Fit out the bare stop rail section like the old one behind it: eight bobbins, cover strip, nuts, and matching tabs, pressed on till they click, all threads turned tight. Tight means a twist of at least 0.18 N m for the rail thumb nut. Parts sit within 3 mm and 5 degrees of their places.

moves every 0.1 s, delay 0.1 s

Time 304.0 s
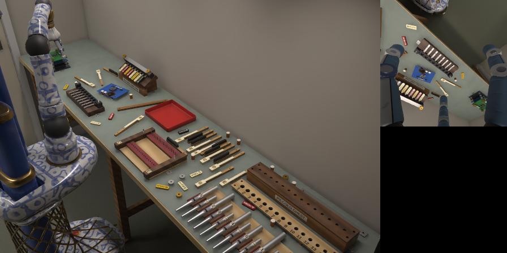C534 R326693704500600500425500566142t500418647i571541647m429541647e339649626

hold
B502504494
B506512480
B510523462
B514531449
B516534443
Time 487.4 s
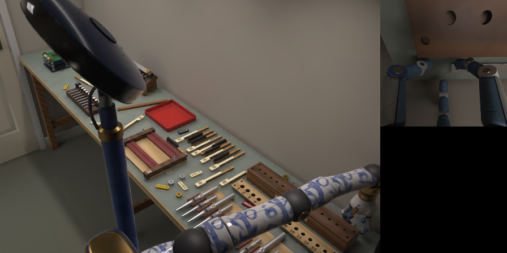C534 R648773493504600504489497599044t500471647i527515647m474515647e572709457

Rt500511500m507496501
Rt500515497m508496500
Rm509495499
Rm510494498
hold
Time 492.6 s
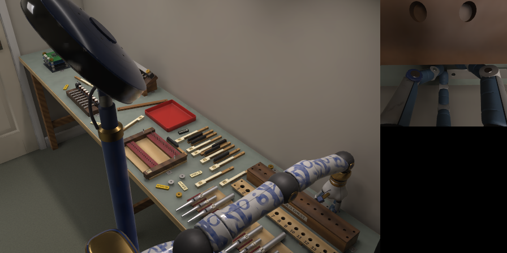C534 R631779518502600503489497599016t500492647i528516646m493504646e564703470

Rm500500501
Rm501500501
Rm502500501
R498500503m503500501
R494500509501500501500m504500500
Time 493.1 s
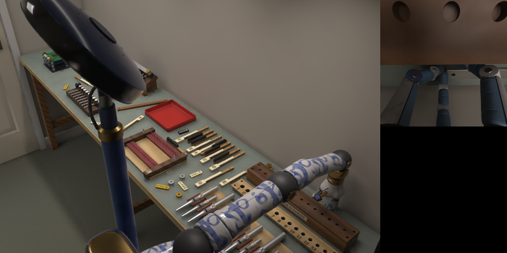C534 R630779519502600503489497599017t500492647i528516646m492504647e563703471

R490500514m504500499
R489500517m504501498
R488500518501500500500m502502497
R486500519m501501498
R485500519502500500500m499501499
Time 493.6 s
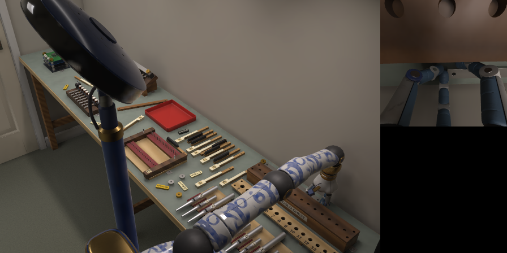C534 R624779528501600505489495599016t500491647i528516646m494504646e561705474

R485500520502500501500m499500500
R484499521502499501500m499500501
R485500520
R486500518502500500500m500500502
R488501516m502501501
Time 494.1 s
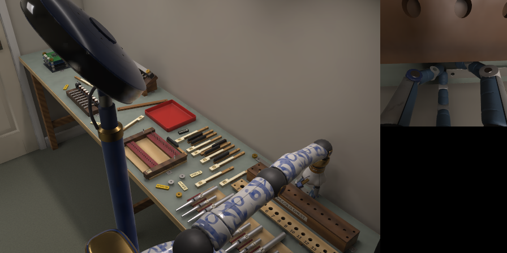C534 R616778539500600508488492599017t500492647i528516646m492503647e557706479

R491500512m503501501
Rm504502499
hold
Rm502502497
Rm500500499
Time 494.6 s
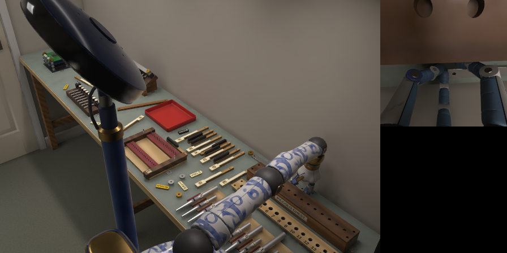C534 R613779543500600509488491599016t500492647i528516646m494505647e555707481

Rm499499499
Rm498498500 B500501500
Rm499499500 B500502500
B500504500
B500505500
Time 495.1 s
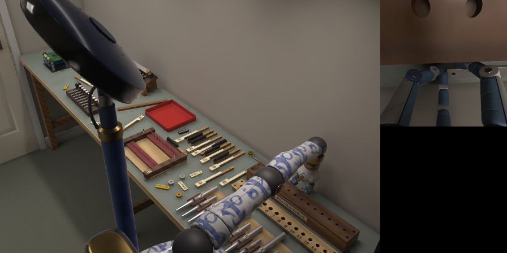C534 R613779544500600509488491599017t500492647i528516646m492504646e555707481

Rm501500500 B500506500
Rm502500500 B500507500
Rm503500500 B500508500
B500509500
Rm503501500 B500509500
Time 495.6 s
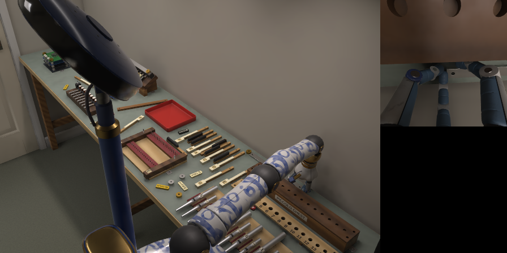C534 R611778547500600509488491599016t500491647i528516646m493504647e553707484

B500510500
Rm502502499 B499510500
B499510500
R499500500m500502498 B500510501
B500511500
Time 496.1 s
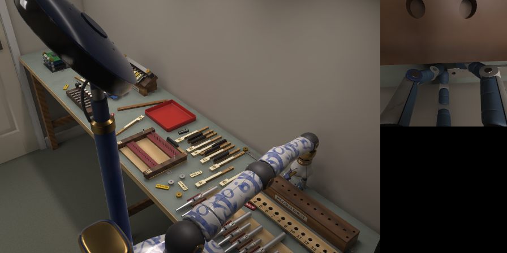C534 R607778551500600509488491599016t500491647i528516646m494504647e550707488

Rm499501499 B500510500
Rm499501500 B500509500
Rm499500501 B500509500
Rm500499502 B500509500
Rm503498501 B500508500
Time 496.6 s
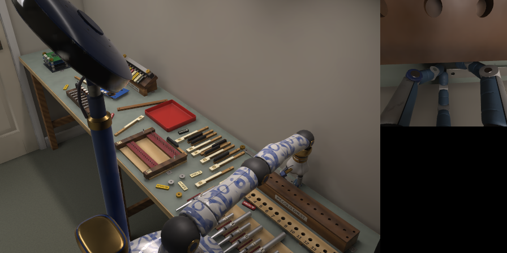C534 R604778555500600509488491599017t500492647i528516646m492504646e546707493

Rm505498500 B500506500
Rm505499500 B500505500
Rm504501500 B500505500
Rm501502499 B500504500
Rm500503499
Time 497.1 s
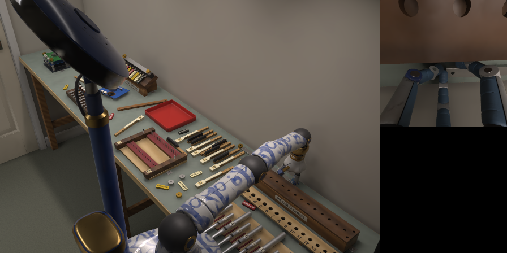C534 R602778558500600509488491599016t500491647i528516646m494502647e544707496

Rm497505499 B500501500
Rm498503499 B500506500
B500516500
Rm500500501 B499523500
Rm501499501 B499522501
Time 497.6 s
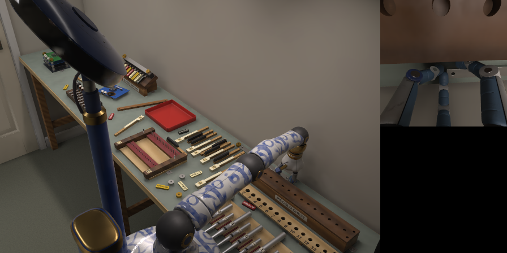C534 R599778562500600509488491599017t500492647i528516646m492505645e542707498

Rm504499501 B500512501
Rm505499501
R501501499501500501500m505500501
Rm502500500
R499499500500500500500m499500499
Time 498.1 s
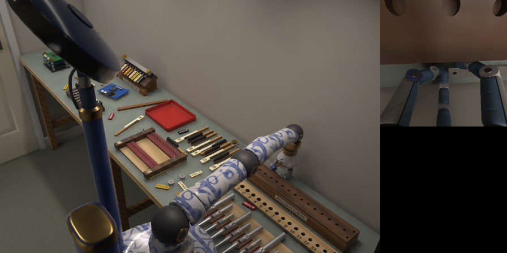C534 R596779566500600510488490599016t500491647i528516646m495504648e539707503

hold
hold
R500500500
hold
hold
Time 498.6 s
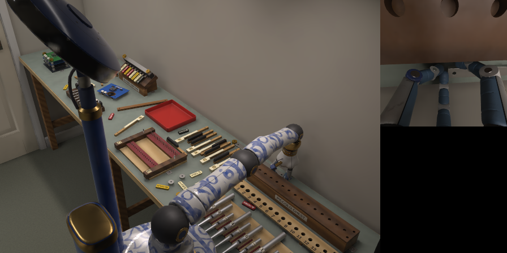C534 R596779566500600509488491599017t500492647i528516646m493505647e539706503

R500490499
R500479499499500500500
R499472498498500500500
R499471499498501500500
R494472501498505500500
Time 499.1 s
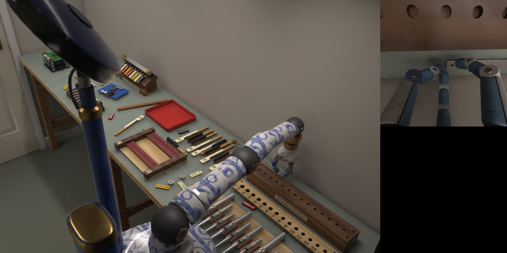C534 R596769565500600508488492599017t500492647i528516646m493505647e538704503

R487475504497511501500
R475481511497522502500
R465488517498533502500
R458491520498539501500
R456492521498541501500
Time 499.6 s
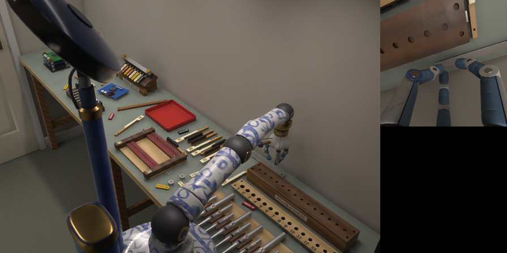C534 R584759571500600504528496596017t500492647i528516646m493505647e532694506

R459494520498538501500
R464495517498533501500
R474496512499525501500
R483497508499516500500
R492498504499508500500
